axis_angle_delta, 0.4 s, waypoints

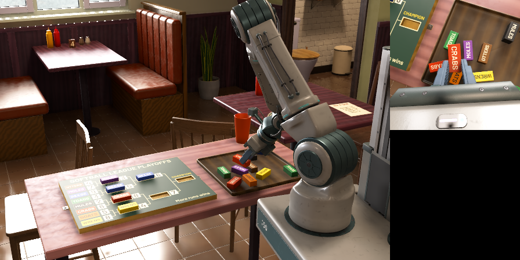R 73 -453 92, 32 -50 -81, -83 -56 1, 24. Base. Camera 594 856 748, -24 -90 -37, -97 26 -1

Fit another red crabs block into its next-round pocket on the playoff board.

position: 10.0 1.0 -0.4; rotation: 0.01 -0.05 1.00 26.3; gripper: 0.0
base: 0.0 0.0 0.0
